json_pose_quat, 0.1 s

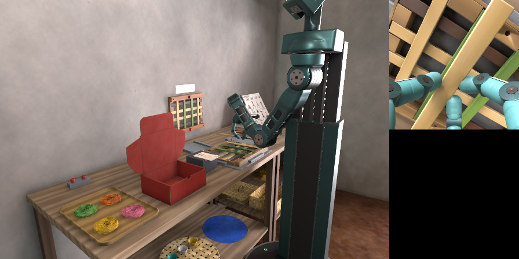R -105 -381 107, -10 -1 -99, 99 2 -10, 20, tips 0 -24 152, 13 8 150, -13 8 150. Base. Camera 1144 315 492, -74 -63 -23, -64 77 -3
{"arm": {"position": [-0.105, -0.381, 0.107], "rotation": [0.033, -0.698, -0.715, 0.040], "gripper": 0.020, "thumb": [0.000, -0.024, 0.152], "index": [0.013, 0.008, 0.150], "middle": [-0.013, 0.008, 0.150]}, "base": [0.000, 0.000, 0.000]}

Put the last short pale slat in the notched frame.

{"arm": {"gripper": 0.005, "thumb": [0.000, -0.015, 0.149], "index": [0.008, 0.005, 0.147], "middle": [-0.008, 0.005, 0.147]}, "base": [0.055, 0.000, 0.001]}
